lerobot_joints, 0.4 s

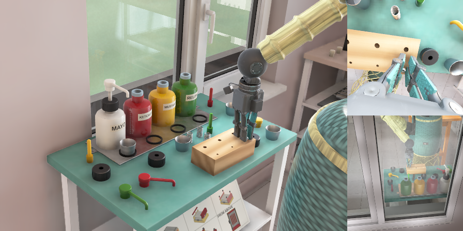R joints 145 32 32 129 -60 -52 62, 562 -161 76, 0 0 -100, 0 -100 0, 12. Torso joints 453. Camera -298 719 751, 72 -51 -46, -56 -83 5
{"j1.pos": 145.4, "j2.pos": 32.4, "j3.pos": 32.2, "j4.pos": 128.6, "j5.pos": -60.1, "j6.pos": -51.6, "j7.pos": 61.7, "grip.pos": 11, "t1.pos": 453.3}

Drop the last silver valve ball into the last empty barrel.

{"j1.pos": 146.2, "j2.pos": 32.7, "j3.pos": 32.8, "j4.pos": 127.5, "j5.pos": -58.3, "j6.pos": -53.2, "j7.pos": 60.1, "grip.pos": 8, "t1.pos": 453.3}
